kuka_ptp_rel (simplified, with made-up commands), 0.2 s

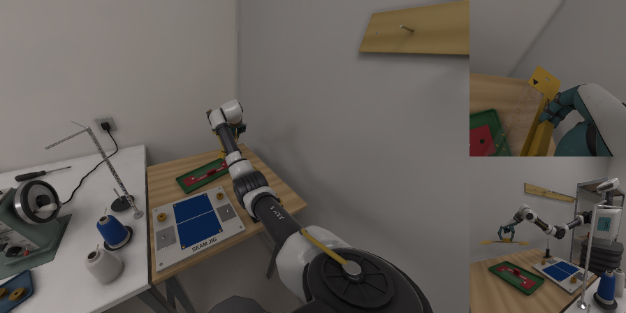R joints 60 20 60 -12 -86 31, 630 -497 175, 5 -6 -100, 65 -76 8, 43, tips 15 16 124, 24 74 125, 7 73 125, -10 41 56, -22 41 51. Torso joints 443. Base. Head -38 35. Camera 64 -58 566, 65 -50 -58, -61 -79 0

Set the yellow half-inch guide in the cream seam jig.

PTP_REL {A1 -2.64, A2 -3.80, A3 2.83, A4 -6.92, A5 -4.23, A6 8.29}
GRIP(28.3)
SET_ring({ring_x -0.3, ring_y 1.2, ring_z -0.7})
